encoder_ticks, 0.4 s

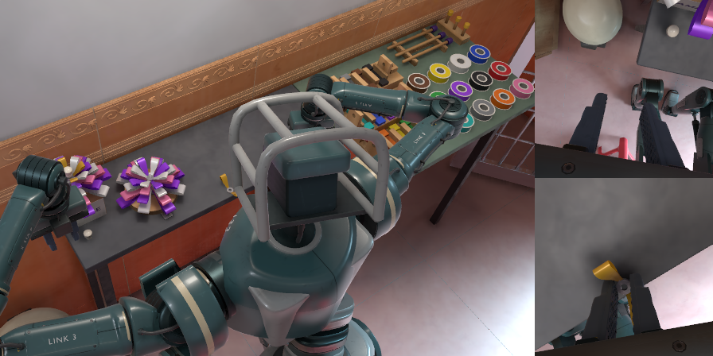R joints 115 84 -119 124 -90 85 -116, 341 -359 806, 0 1 -100, -42 -91 -1, 14. L joints 131 73 -109 123 -69 100 -133, 340 305 949, 1 0 -100, -6 -100 0, 35. Torso joints 254. Base. Camera -297 422 1943, 42 -44 -79, -61 -78 11
3353,3007,694,3461,1026,3012,733,14,3537,2877,807,3451,1258,3187,537,35,254,0,0,2048

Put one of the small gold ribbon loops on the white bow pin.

3502,2926,718,3450,1172,3117,861,14,3537,2877,807,3451,1259,3187,536,35,254,0,0,2048
